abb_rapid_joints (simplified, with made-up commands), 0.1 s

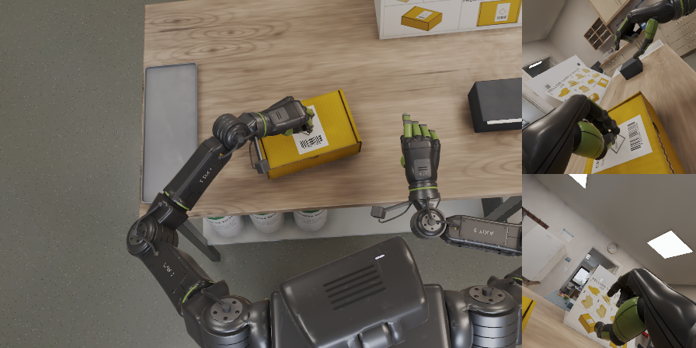R joints 37 53 -73 135 -49 -75 91, 474 -159 1030, 88 3 -47, 47 1 88, 30, tips 15 16 124, 15 77 125, 7 43 74, -10 40 66, -21 39 60. L joints 51 40 -52 96 -90 46 147, 526 61 961, 18 -37 -91, -36 84 -41, 0, tips 15 -43 121, 25 -48 124, 5 -47 124, -10 -40 61, -21 -40 55. Torso joints 437. Base. Camera -8 68 2179, 32 8 -94, -3 -99 -10
T_ROB_R: MoveAbsJ [37.1,53.4,-73.1,135.3,-49.0,-74.7,90.8], v10, fine, tool0;
T_ROB_R: g_MoveTo 29.7;
T_ROB_R: Set_thumb [14.9,15.6,124.1];
T_ROB_R: Set_index [15.0,77.4,125.1];
T_ROB_R: Set_middle [6.6,43.2,74.0];
T_ROB_R: Set_ring [-10.0,40.2,65.8];
T_ROB_R: Set_little [-21.0,38.7,59.8];
T_ROB_L: MoveAbsJ [50.5,40.1,-51.7,96.3,-90.2,46.3,147.3], v10, fine, tool0;
T_ROB_L: g_MoveTo 0.0;
T_ROB_L: Set_thumb [15.2,-42.9,121.2];
T_ROB_L: Set_index [24.7,-47.9,124.5];
T_ROB_L: Set_middle [4.7,-46.9,123.7];
T_ROB_L: Set_ring [-10.0,-40.3,60.8];
T_ROB_L: Set_little [-21.2,-40.2,55.2];
Set_torso [437.4];
Set_base [0.0,0.0,0.0];

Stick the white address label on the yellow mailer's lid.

T_ROB_R: Set_index [15.0,77.4,125.0];
T_ROB_R: Set_middle [6.6,43.3,74.0];
T_ROB_R: Set_ring [-10.1,40.3,65.3];
T_ROB_R: Set_little [-20.6,38.6,59.8];
T_ROB_L: MoveAbsJ [49.6,39.9,-51.9,96.1,-90.4,45.6,146.7], v60, fine, tool0;
T_ROB_L: g_MoveTo 0.2;
T_ROB_L: Set_thumb [15.3,-38.4,122.1];
T_ROB_L: Set_index [23.8,-48.5,125.1];
T_ROB_L: Set_middle [5.3,-49.0,124.4];
T_ROB_L: Set_ring [-10.0,-40.4,59.1];
T_ROB_L: Set_little [-21.1,-40.7,53.2];
Set_base [-0.1,-0.1,0.0];
